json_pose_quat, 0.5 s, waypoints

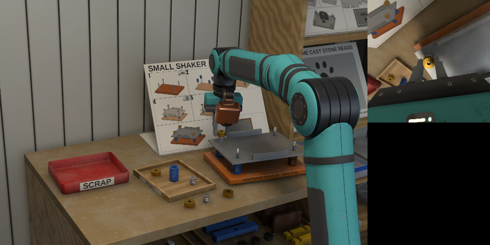R 734 -338 106, 0 0 -100, -64 -77 0, 27. Camera -315 905 762, 65 -67 -36, -71 -71 3
{"arm": {"position": [0.734, -0.338, 0.106], "rotation": [0.000, 0.941, -0.338, -0.001], "gripper": 0.027}}

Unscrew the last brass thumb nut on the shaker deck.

{"arm": {"position": [0.734, -0.338, 0.105], "rotation": [0.001, 0.769, -0.640, -0.001], "gripper": 0.045}}
